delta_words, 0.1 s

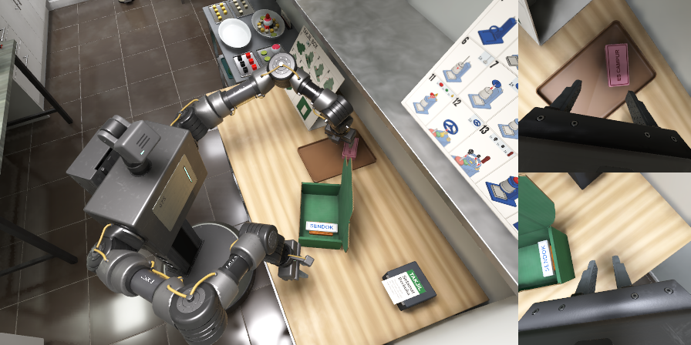R 55 1030 279, 48 88 -6, -13 0 -99, 29. L 247 1060 812, 19 94 27, 83 0 -55, 80. Base. Camera 1183, -7 84 54, 100 9 0

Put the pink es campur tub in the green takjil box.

R right 0 L right 35 down 10 away 19 ccw 10 B500500500
